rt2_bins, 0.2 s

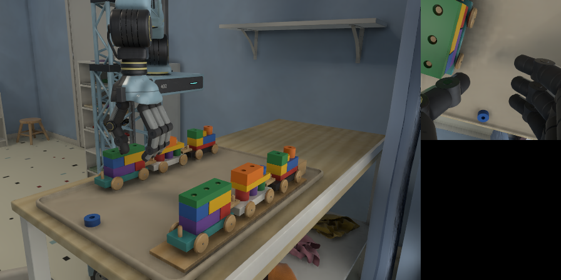R 524 -533 130, 2 1 -100, 97 26 2, 55, tips 0 -40 176, 30 38 178, 0 38 178, -30 38 178. Base. Camera 1096 -1063 357, -54 80 -26, 82 57 2

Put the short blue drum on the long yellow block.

0 137 85 124 129 128 140 162 128 128 128 128 128 128 128 128 128 128 128 128 128 128 128
